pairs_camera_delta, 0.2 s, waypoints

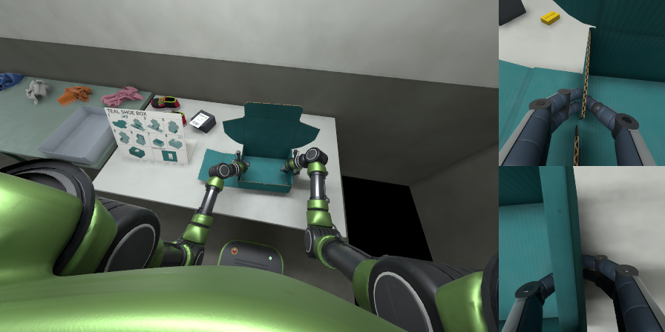R 227 35 940, 2 34 94, 100 8 -5, 5, tips 0 -16 144, 12 7 144, -12 6 144. L -44 -22 944, 8 -24 97, 99 9 -6, 0, tips 0 8 145, 12 -6 146, -12 -8 147. Base. Camera 1648, 0 -50 -86

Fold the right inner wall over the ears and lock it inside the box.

R: position x=-3 y=+8 z=+13 rotation rx=-0.7 ry=+0.5 rz=-0.4 grip=-5 thumb thumb_x=+0 thumb_y=+1 thumb_z=+0 index index_x=+0 index_y=-3 index_z=-1 middle middle_x=+0 middle_y=-4 middle_z=-1 | L: position x=-1 y=+0 z=+3 rotation rx=-2.4 ry=-0.6 rz=-0.3 thumb thumb_x=+0 thumb_y=-7 thumb_z=-2 index index_x=+0 index_y=+12 index_z=-5 middle middle_x=+0 middle_y=+4 middle_z=-2 | base forward=+0 left=+0 turn_left=+0.0
